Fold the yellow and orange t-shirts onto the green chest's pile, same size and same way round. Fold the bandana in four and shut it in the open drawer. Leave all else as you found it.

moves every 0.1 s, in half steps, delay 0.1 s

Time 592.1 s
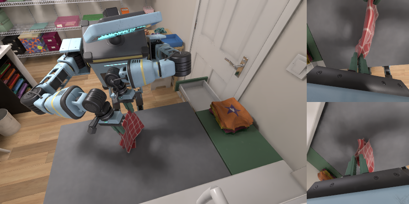C546 R461648342531595495409531527010e371614362 L471648374528595486409531527005e530587395

R494500503499526499500 L516500493497526497500e521500507
R493500504499526499500 L517500491497526497500e521504507
R490498504497526497500 L517498491497526497500e523500508
R490498504499524496500 L514498491499524499500e521496510
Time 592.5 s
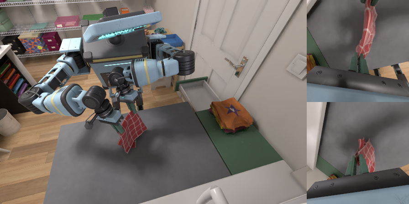C546 R460648343532594487418534545010e368614363 L475648372527594477418534546005e536586397

R490500507500524497500 L513498490500524497500
R489502509499526499500 L514500491499526496500
R489498509497526497500e489490503 L516498490497526497500
R490498510499526496500 L514500489497526497500
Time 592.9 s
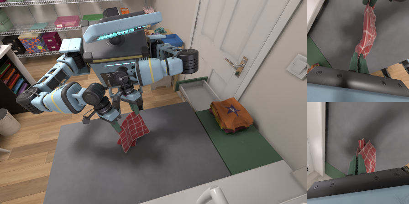C546 R458648344531593480427536558003e366614363 L478647370524593473427536558004e539586399

R490498510499524496500 L511500489499526499500
R490502510499522499500 L511502491499524499500
R494500506500514500500 L507500493499514499500
R497500503500506500500
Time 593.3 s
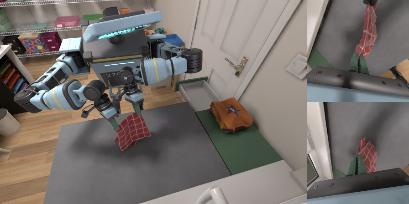C546 R455648346528592473441539570003e364613364 L481647368519592466441538571004e545586401

hold
hold
hold
hold
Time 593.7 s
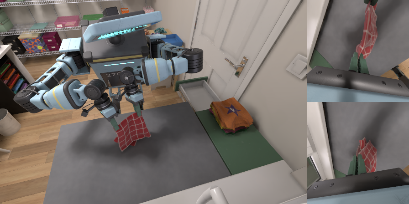C546 R455648346528592473442539571003e364613364 L481647367520592466441539571004e545586401

hold
hold
hold
hold
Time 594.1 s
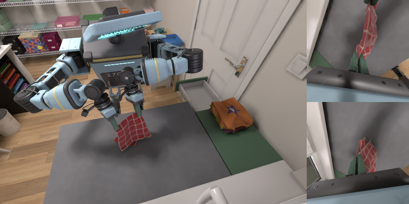C546 R455648346528592473442539571003e364613364 L481647367520592466441539571004e545586401

hold
hold
hold
hold
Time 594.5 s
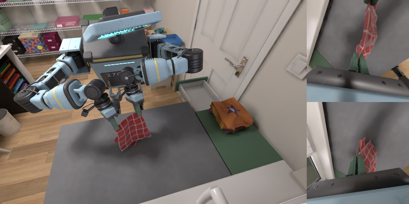C546 R455648346528592473442539571003e364613364 L481647367520592466441539571004e545586401

hold
hold
hold
hold
